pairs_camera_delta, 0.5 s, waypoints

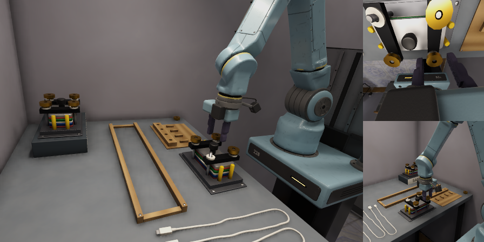R 113 43 587, -11 93 34, -55 -34 76, 43. Camera 318, 11 -93 -34

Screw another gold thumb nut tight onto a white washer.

position x=+9 y=-6 z=+19 rotation rx=+7.1 ry=-60.3 rz=-22.5
